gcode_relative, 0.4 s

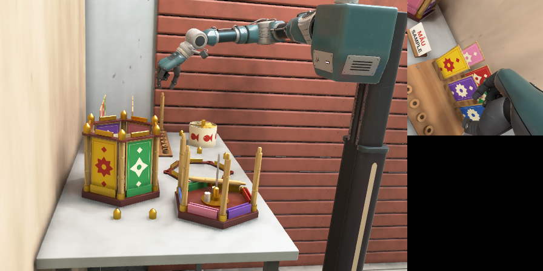R 550 -417 239, 12 -24 -96, 90 43 1, 22, tips 15 21 124, 15 72 125, 7 43 74, -10 40 66, -22 39 59. Base. Camera 666 1198 514, -17 -95 -28, -99 15 7

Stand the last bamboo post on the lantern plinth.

G91 G1 X1.5 Y-91.3 Z-23.9 A0.0 B0.2 C-6.9 S21.6
